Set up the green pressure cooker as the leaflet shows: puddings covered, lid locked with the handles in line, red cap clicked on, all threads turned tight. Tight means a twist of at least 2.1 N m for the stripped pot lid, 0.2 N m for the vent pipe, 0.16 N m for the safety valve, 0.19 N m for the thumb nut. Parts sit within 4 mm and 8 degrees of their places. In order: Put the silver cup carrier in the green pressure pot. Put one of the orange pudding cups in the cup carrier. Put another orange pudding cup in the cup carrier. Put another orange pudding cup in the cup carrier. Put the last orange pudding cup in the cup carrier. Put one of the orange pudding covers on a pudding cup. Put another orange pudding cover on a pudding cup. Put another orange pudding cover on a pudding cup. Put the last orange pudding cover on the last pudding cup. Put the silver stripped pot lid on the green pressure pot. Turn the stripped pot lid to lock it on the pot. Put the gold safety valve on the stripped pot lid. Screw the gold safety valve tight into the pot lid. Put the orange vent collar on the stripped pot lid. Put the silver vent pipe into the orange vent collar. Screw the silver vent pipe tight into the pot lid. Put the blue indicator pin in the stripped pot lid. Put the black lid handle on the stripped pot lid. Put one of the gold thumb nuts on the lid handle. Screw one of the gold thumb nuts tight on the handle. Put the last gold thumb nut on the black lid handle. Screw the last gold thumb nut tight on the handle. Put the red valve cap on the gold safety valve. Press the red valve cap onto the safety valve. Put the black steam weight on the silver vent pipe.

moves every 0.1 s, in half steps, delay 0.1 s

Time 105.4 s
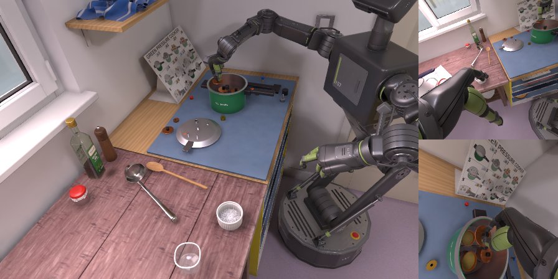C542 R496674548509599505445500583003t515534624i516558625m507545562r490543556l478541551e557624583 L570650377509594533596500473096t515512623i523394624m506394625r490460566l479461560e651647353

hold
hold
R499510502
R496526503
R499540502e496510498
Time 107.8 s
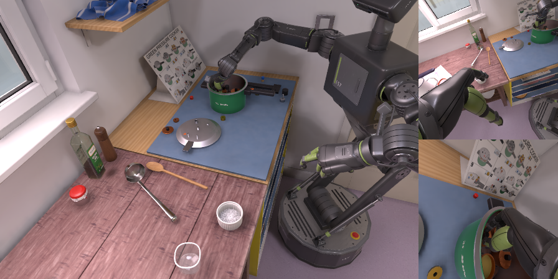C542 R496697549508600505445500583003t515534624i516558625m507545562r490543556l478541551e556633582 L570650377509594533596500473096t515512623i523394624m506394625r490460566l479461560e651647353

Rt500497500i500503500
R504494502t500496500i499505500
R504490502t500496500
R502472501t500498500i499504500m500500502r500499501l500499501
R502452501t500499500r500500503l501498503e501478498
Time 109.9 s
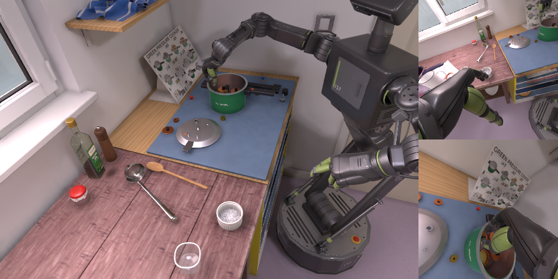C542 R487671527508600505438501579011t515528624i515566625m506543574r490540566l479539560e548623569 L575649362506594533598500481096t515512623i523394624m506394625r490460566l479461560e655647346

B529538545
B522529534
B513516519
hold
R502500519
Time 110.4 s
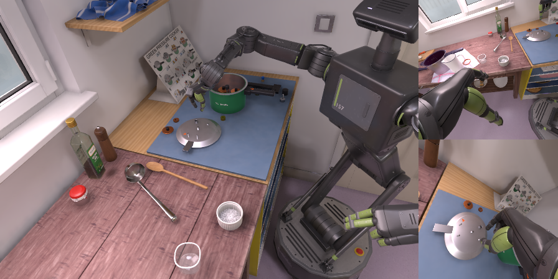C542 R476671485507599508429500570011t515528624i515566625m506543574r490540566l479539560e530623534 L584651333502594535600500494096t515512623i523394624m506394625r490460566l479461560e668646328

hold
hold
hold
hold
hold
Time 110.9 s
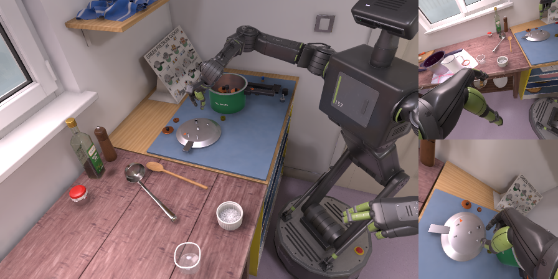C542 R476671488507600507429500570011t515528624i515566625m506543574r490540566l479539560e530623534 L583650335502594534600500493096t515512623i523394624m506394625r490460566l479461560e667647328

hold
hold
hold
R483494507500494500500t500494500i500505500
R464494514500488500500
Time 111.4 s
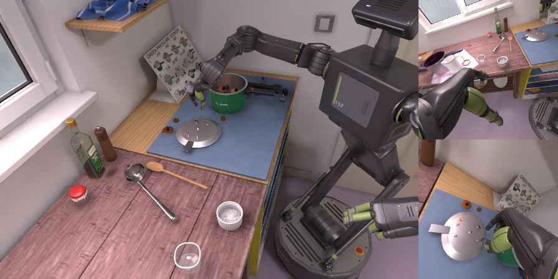C542 R476671488507600507429500570011t515528624i515566625m506543574r490540566l479539560e530623534 L584650335502594534600500493096t515512623i523394624m506394625r490460566l479461560e668647328

R450508520500484500500
R441528524500482500500
R432542529500478500500
R427550531499476502500
R424552532499476502500
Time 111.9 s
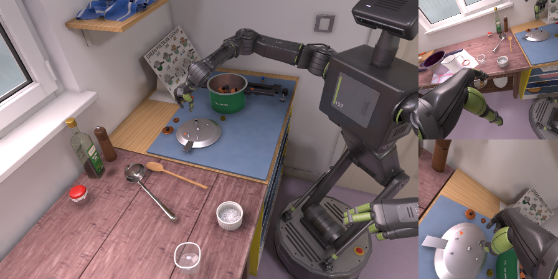C542 R460677494507599508418501557020t515523624i515571625m506544574r490540566l479539560e529626534 L584650335502594534600500493096t515512623i523394624m506394625r490460566l479461560e668647328

R425552530501476503500
R429550527501476503500
R437546525499478502500e488520474
R447542521499482502500
R457540519499486502500
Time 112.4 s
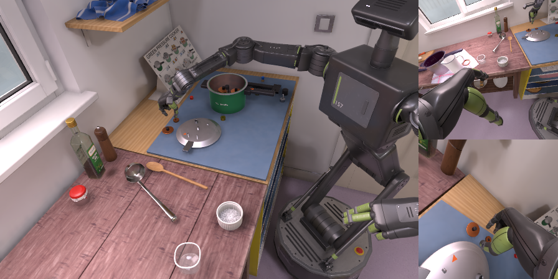C542 R440691501505599509407501538020t515522624i515571625m506544574r490540566l479539560e527633530 L584650335502594534600500493096t515512623i523394624m506394625r490460566l479461560e668647328

R471540513499490502500
R483536507499494502500
R492522503
hold
hold
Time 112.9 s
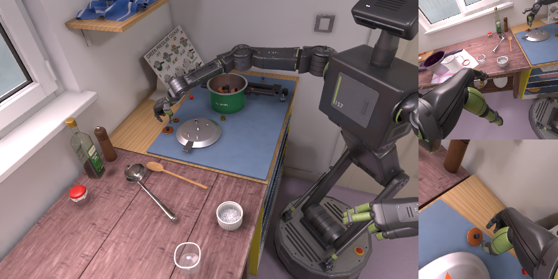C542 R434700504504599509405501531020t515522624i515571625m506544574r490540566l479539560e525639525 L584650335502594534600500493096t515512623i523394624m506394625r490460566l479461560e668647328

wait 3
R502498501
hold
hold
R503512499
R503528499
R503534499501498503500
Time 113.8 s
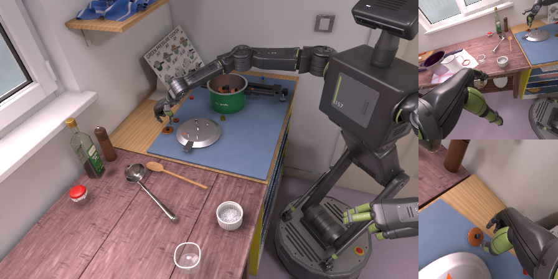C542 R434702503504599510405500532020t515522624i515571625m506544574r490540566l479539560e525639524 L584650335502594534600500493096t515512623i523394624m506394625r490460566l479461560e668647328

R503530499
R504526502500500500500
R502518501
R502510501
hold
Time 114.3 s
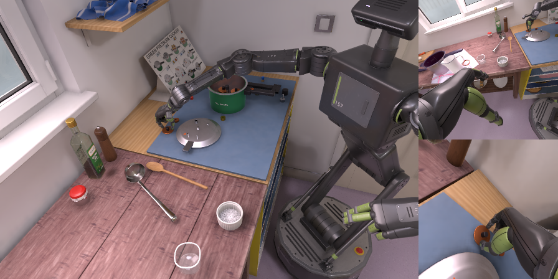C542 R434710503503599510405500531020t515522624i515571625m506544574r490540566l479539560e525643523 L584650335502594534600500493096t515512623i523394624m506394625r490460566l479461560e668647328

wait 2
Rt500505500i500495500
hold
Rt500505500i500495500
Rt500504500i500495500
Rt500503500i500495500
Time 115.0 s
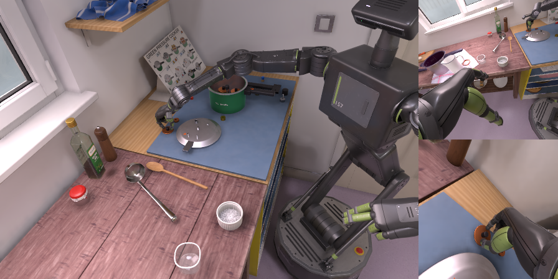C542 R434710503503599510405500531012t515527624i516566626m506544574r490540566l479539560e525644523 L584650335502594534600500493096t515512623i523394624m506394625r490460566l479461560e668647328

Rt500504500i500495500
Rt500504500i500495500
Rt500504500i500495500
Rt500504500i501494500
Rt500501500i500497499
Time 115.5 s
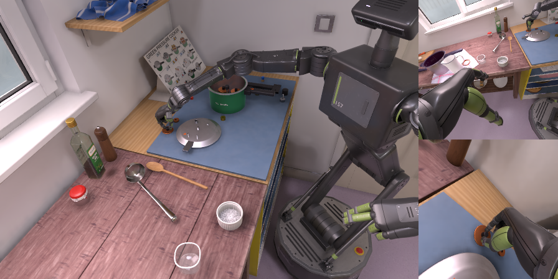C542 R434710503503599510405500531004t515532624i516560626m506544574r490540566l479539560e525644523 L584650335502594534600500493096t515512623i523394624m506394625r490460566l479461560e668647328

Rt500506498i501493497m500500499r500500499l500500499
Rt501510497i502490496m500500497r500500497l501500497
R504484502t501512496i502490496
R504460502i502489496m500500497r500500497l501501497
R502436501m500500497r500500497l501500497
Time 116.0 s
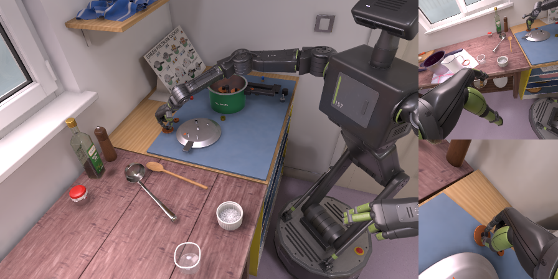C542 R434709503503599510405500531003t515533624i516558625m506544572r490540564l479539557e525643523 L584650335502594534600500493096t515512623i523394624m506394625r490460566l479461560e668647328

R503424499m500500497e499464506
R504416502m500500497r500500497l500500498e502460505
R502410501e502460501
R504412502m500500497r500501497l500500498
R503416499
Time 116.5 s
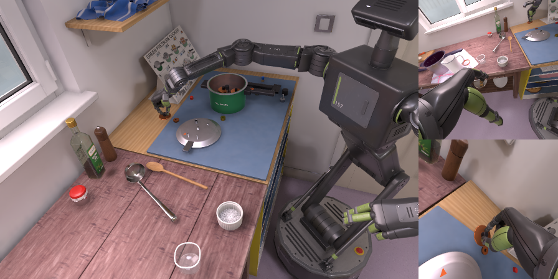C542 R434689503503599510405499531003t515533624i516558625m506544568r490540560l479540554e525634526 L584650335502594534600500493096t515512623i523394624m506394625r490460566l479461560e668647328

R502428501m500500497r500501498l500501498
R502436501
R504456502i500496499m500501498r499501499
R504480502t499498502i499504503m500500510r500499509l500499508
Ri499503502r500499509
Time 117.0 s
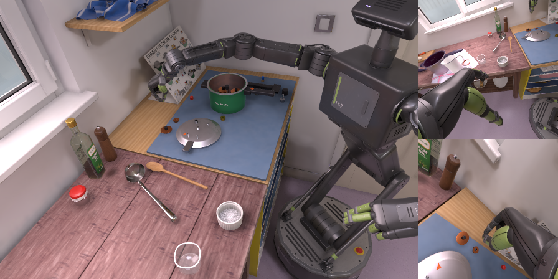C542 R434670503503599510405500531000t516539622i517551623m506544564r490541557l479540552e526627526 L584650335502594534600500493096t515512623i523394624m506394625r490460566l479461560e668647328

Rt500499502i500500502
Rt500503501i500497500
R500504500500504500500t500488500i499513500
R499514502500510500500t500484500i498521500
R498532504500516500500i499518500
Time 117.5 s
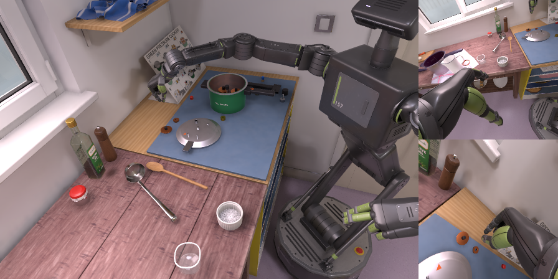C542 R434671503503599510406500533002t515534625i516558626m506544574r490540566l478539560e526627525 L584650335502594534600500493096t515512623i523394624m506394625r490460566l479461560e668647328

R496552504500518500500
R496568503500518500500
R497572505500518500500e492530471
R498570504500516500500e494526468
R498562504502514501500e494534468
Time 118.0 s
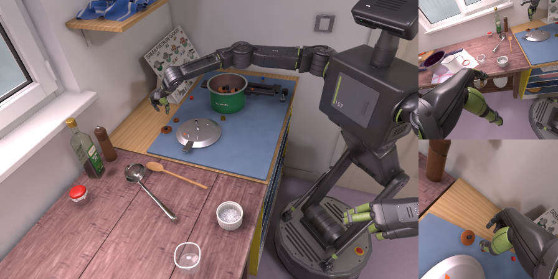C542 R433688504505599509413500549021t515522624i515572626m506544575r490540566l478539560e524633519 L584650335502594534600500493096t515512623i523394624m506394625r490460566l479461560e668647328

R499554502500510500500e496532471
R501546503499506502500
R503530504
R502512501500502500500
R502500501
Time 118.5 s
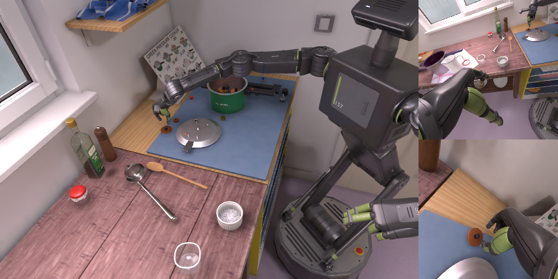C542 R432700504505599509416500554021t515522624i515572626m506544575r490540566l478539560e523640514 L584650335502594534600500493096t515512623i523394624m506394625r490460566l479461560e668647328

hold
hold
R503512504
R503528504
R504534502
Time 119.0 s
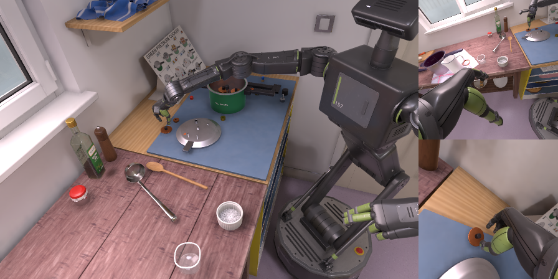C542 R432701504506599509416500555021t515522624i515572626m506544575r490540566l478539560e523641513 L584650335502594534600500493096t515512623i523394624m506394625r490460566l479461560e668647328

R502532501
R502526501
R504520502
R504510502
hold
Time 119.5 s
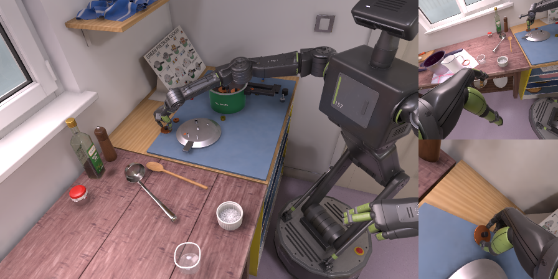C542 R432710504506599509416500555021t515522624i515572626m506544575r490540566l478539560e523646511 L584650335502594534600500493096t515512623i523394624m506394625r490460566l479461560e667647328

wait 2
Rt500506500i500494500
hold
Rt500506500i500494500
Rt500505500i500493500
Rt500504500i500494500
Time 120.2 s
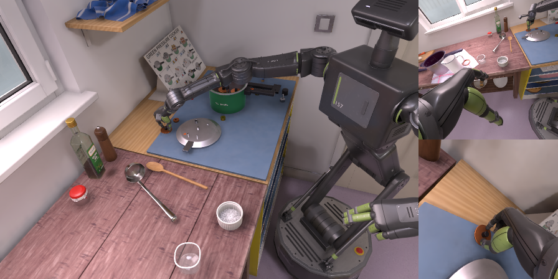C542 R432710504506599509416500555012t515528624i516566626m506544574r490540566l478539560e523646510 L584650335502594534600500493096t515512623i523394624m506394625r490460566l479461560e668647328

Rt500504500i500493500
Rt500505500i501493500
Rt500505500i501493500
Rt500503499i501496498
Rt500507497i501492496m500499498r500500498l500500499
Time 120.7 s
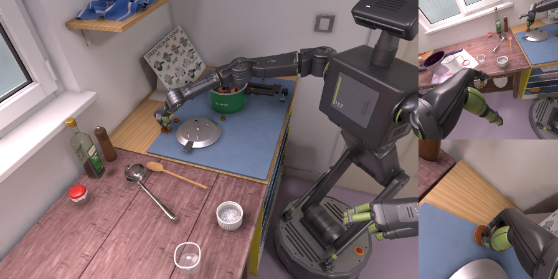C542 R432710504506599509416500555004t515532625i516559627m506544574r490540566l478539560e523646510 L584650335502594534600500493096t515512623i523394624m506394625r490460566l479461560e668647328

Rt501511496i502488495m500500497r500500497l501500497
Rt501512496
R504484502m500500497r500500497l501501497
R504460502m500500497r500500497l501500498
R504438502m500500497l500500498
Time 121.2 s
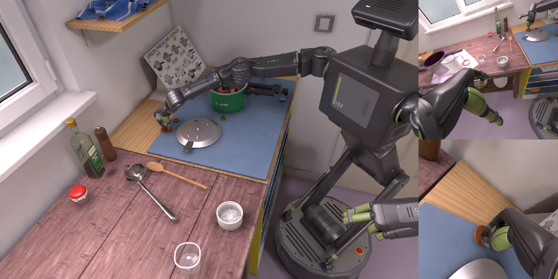C542 R432710504506599509416500555003t515533624i516558626m506544571r490540563l479540557e523645511 L584650335502594534600500493096t515512623i523394624m506394625r490460566l479461560e668647328

R504426502m500500497r500500497l500500498
R504418502
R503414499t502511497m500500497r500501497l500501498
R502416501
R503422504m500500497l500501498e503460495
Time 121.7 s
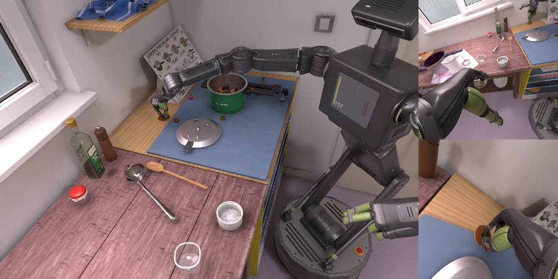C542 R432690504505599509416500555003t515533624i516558626m506544567r490540559l479540554e523636515 L584650335502594534600500493096t515512623i523394624m506394625r490460566l479461560e668647328

R504430502m500500497r499501498
R502438501
R502458501
R502480501
Rm500501499r500502499l500501499
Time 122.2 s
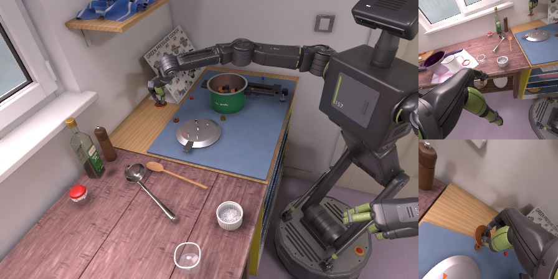C542 R432673504506599509416500555003t515533624i516558626m507544563r490542556l478541552e523627514 L584650335502594534600500493096t515512623i523394624m506394625r490460566l479461560e668647328

hold
hold
B501501497
B502504488
B504507475
B506511462
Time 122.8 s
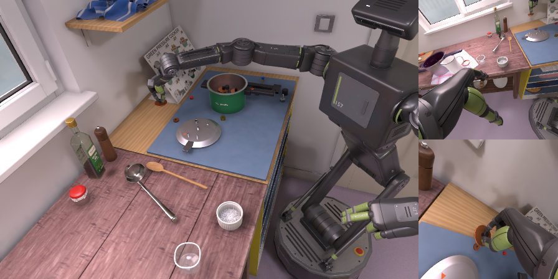C542 R433672507506599509417500556003t515533624i516558626m507545563r490543556l478542551e524627514 L582650335503594534600500492096t515512623i523394624m506394625r490460566l479461560e666647327

R503498499 B509514451
B511517442
B512519434
B513520429
B513521426
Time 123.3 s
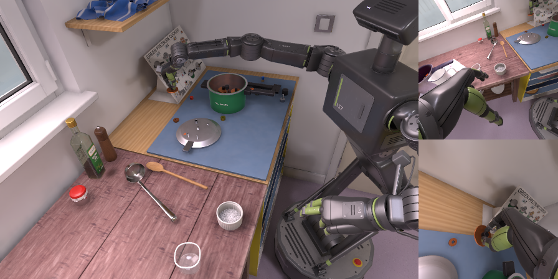C542 R443672532507599508428500569003t515533624i516558626m507545563r490543556l478542551e536627525 L561650338508594533597500475096t515512623i523394624m506394625r490460566l479461560e638647314

B513521425
B513520427
B513519432
B511517439
B509515448
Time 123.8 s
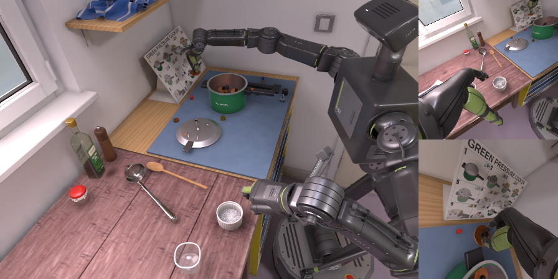C542 R471672572509599505452500588003t515533624i516558626m507545563r490543556l478542551e556627537 L525650351518594529585500447096t515512623i523394624m506394625r490460566l479461560e596647306

B507512458
B505509470
B503505483
hold
hold
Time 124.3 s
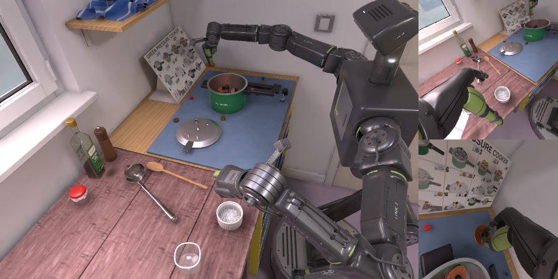C542 R488672587510599504465500594003t515533624i516558626m507545563r490543556l478542551e567627541 L510650361522594526576500436096t515512623i523394624m506394625r490460566l479461560e574647306

hold
hold
hold
hold
R508482488500488500500
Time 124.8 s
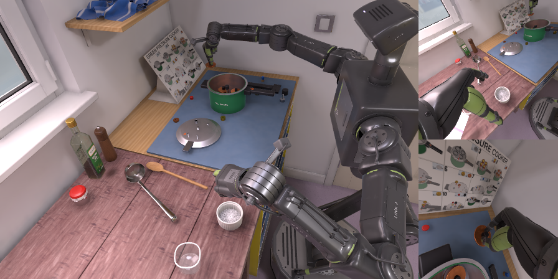C542 R488672587510599504465500594003t515533624i516558626m507545563r490543556l478542551e567627541 L510650361522594526577500436096t515512623i523394624m506394625r490460566l479461560e574647306

R516468477500476500500
R525472468500464500500
R529488459501456498500
R534498450501448498500
R533502443501442498500
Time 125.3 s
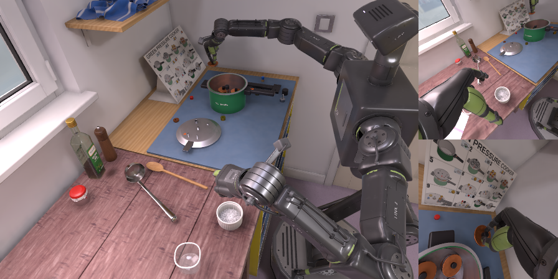C542 R492667580509599507442499582003t515533624i516558626m507545563r490543556l478542551e580625551 L510650361522594526577500436096t515512623i523394624m506394625r490460566l479461560e574647306

R535502439500436500500e573506538
R536502435500432500500
R539504434500432500500
R539504434502432501500
R538502436502434501500
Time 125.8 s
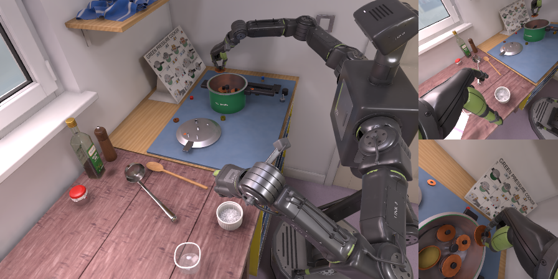C542 R501668564503599513406498534003t515533624i516558626m507545563r490543556l478542551e599627561 L510650361522594526577500436096t515512623i523394624m506394625r490460566l479461560e573647306

R536502440500436500500
R534504445500440500500t503511497
R529504450500446500500
R526506457500454500500
R523510462500460500500
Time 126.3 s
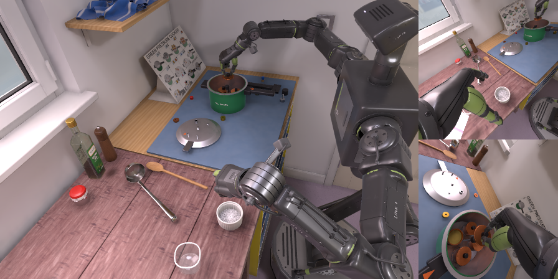C542 R510670548494599515403498477004t517533624i516557626m507545563r490543556l478542551e609631564 L510650361522594526577500436096t515512623i523394624m506394625r490460566l479461560e573647306

R518520473500470500500
R513528482498480499500
R509520491498490499500
hold
hold
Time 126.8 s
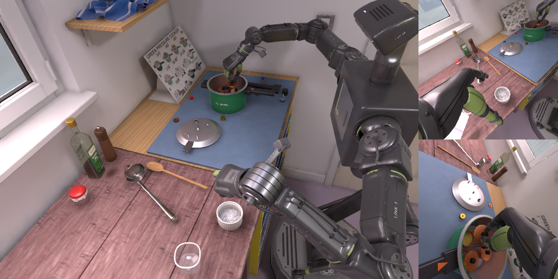C542 R513675541491599513411498454004t517533624i516558626m507545563r490543556l478542551e612633565 L510650361522594526577500436096t515512623i523394624m506394625r490460566l479461560e573647306

hold
R498512504497500496500t500511497e490494497
R495528506496500494500
R496540504
R499550502499500497500
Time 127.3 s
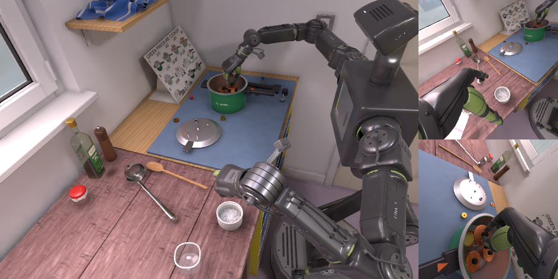C542 R513679542494599511411500454004t516533624i516558626m507545563r490543556l478542551e610633564 L510650361522594526577500436096t515512623i523394624m506394625r490460566l479461560e573647306

R503554499
R503554499
R503548499
R502540501
R502530501
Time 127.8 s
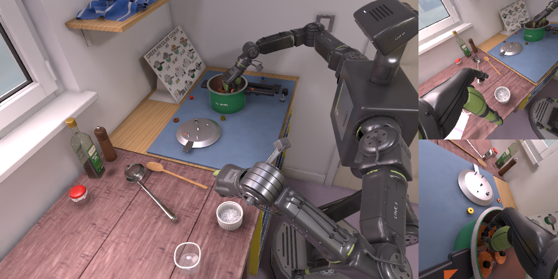C542 R512694542494599511411500454003t516533624i516558626m507545563r490543556l478542551e609636564 L510650361522594526577500436096t515512623i523394624m506394625r490460566l479461560e573647306

R502520501
R503510499
R503502499
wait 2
Rt500506498i501495498
R502500501t500501500i500501500
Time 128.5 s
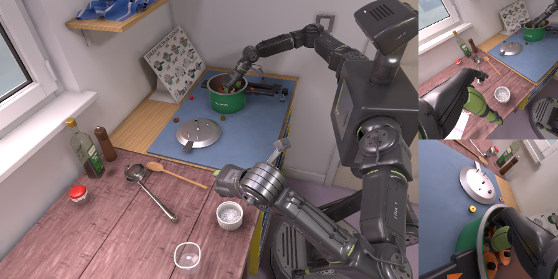C542 R512698542494599511411500454004t516532624i516557625m507545563r490543556l478542551e609638564 L510650361522594526577500436096t515512623i523394624m506394625r490460566l479461560e573647306

R502498501t500498500i500502500
Rt500496500i499504500
R503496499t500494500i499508500m500500502r500499502l500499501
R503488499i499509500m500497504r500496504l501497503
R504466502t499499500i499506500m500499505r500499505l500499504
R504444502i500501500m500499508r500499503l501498504
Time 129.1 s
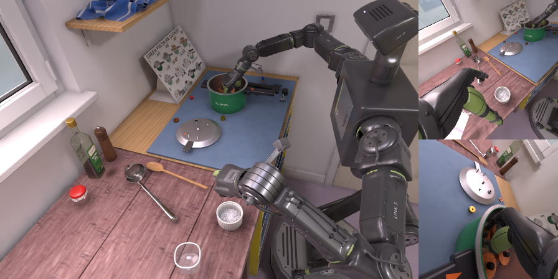C542 R512696542495599511411500454014t516526624i515566625m507544565r490541558l478540553e609637564 L510650361522594526577500436096t515512623i523394624m506394625r490460566l479461560e573647306

R503430499r500500506l501499506e503480499
R501428498m500500505l501499504e498480499
R501432498i500499500r500500504e496482498
R503444499m500500502r500500502l500500501
R502466501l500500501
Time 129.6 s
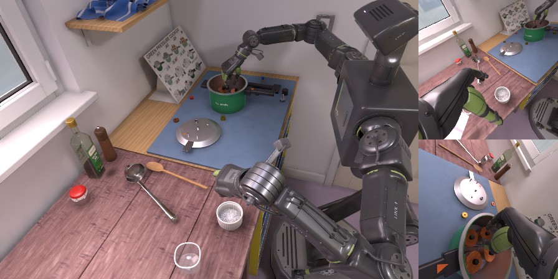C542 R512678542494599511411500454012t515527624i515566626m507543573r490541565l479539559e610633564 L510650361522594526577500436096t515512623i523394624m506394625r490460566l479461560e573647306

R502488501
hold
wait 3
Rt500496501i500506501m499500504
Rt499484502i500518502m498505522
Rt500471501i503527501m497525543
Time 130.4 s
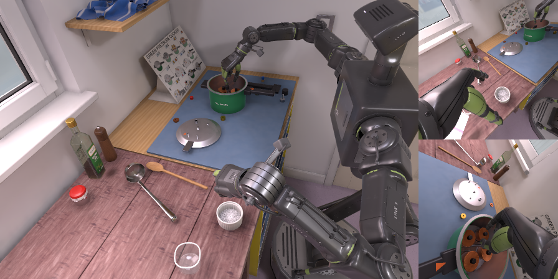C542 R512676542494599511411500454016t515525625i515569626m506543577r490540566l479539559e609632564 L510650361522594526577500436096t515512623i523394624m506394625r490460566l479461560e573647306

Rt500467498i506530498m500549545
Rt501475496m501557528
Ri505513497m501535508
Rm501520500
Rt500498500
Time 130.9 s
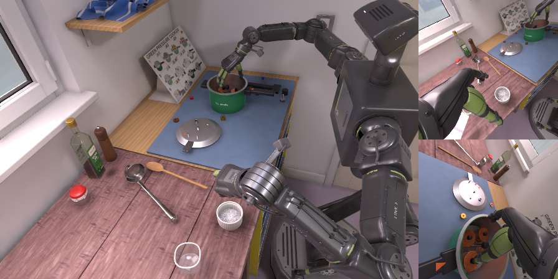C542 R512676542494599511411500454096t515489623i522604625m506600625r490540566l479539559e609632564 L510650361522594526577500436096t515512623i523394624m506394625r490460566l479461560e573647306

hold
hold
hold
R501482503500512500500t500511502i501492502m500494500
R499468506498528499500t500517502i501484502m500488500
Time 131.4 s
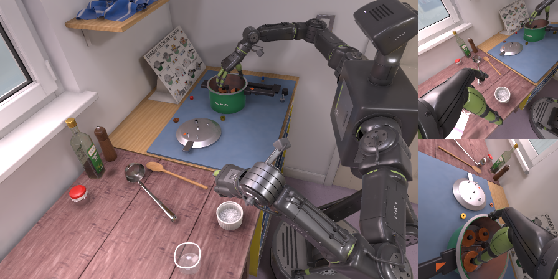C542 R512676542494599511411500454096t515488623i523606624m506607625r490540566l479539559e609632564 L510650361522594526577500436096t515512623i523394624m506394625r490460566l479461560e573647306

R498474508497540501500t500515501i500485501m500488500
R497490510497548501500t500510500i500490500m500488500
R497500514496556498500t500509499i500491499m500488500
R496502513496562500500t500512500i500490500m500488500
R495504515496568500500t500505500i500489500m500488500
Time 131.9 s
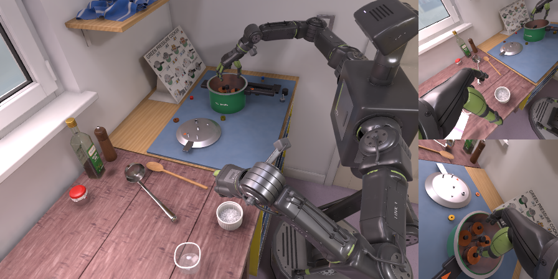C542 R511672545500600509400500497062t515509624i524585625m506587625r490540566l479539559e609631564 L510650361522594526577500436096t515512623i523394624m506394625r490460566l479461560e573647306

R495504515496572500500t500504500i500495500m500495500e470488492
R495504515496574503500t500502500i500497500m500495500e465486489
R495502515496572504500e460488487
R497504516496570503500t500501500i500498500e456490485
R497504516496570503500t500506499i500496499m500496499r500500498l500500499e457486483
